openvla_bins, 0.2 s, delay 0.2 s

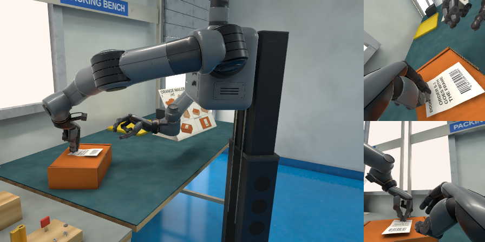R -254 46 1136, -76 55 -34, -64 -73 23, 27, tips 17 25 124, 25 68 125, 6 68 125, -13 41 67. L -419 107 1082, -3 97 25, 9 25 -96, 0, tips 17 -42 123, 24 -52 125, 6 -49 123, -14 -43 57. Base. Camera 1299, 4 -97 -24

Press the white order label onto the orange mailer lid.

129 122 130 128 126 131 72 128 128 128 128 128 128 128 128 128 128 128 128 128 128 128 128 128 128 0 128 128 128 128 128 128 128 128 128 128 128 128 128 128 128
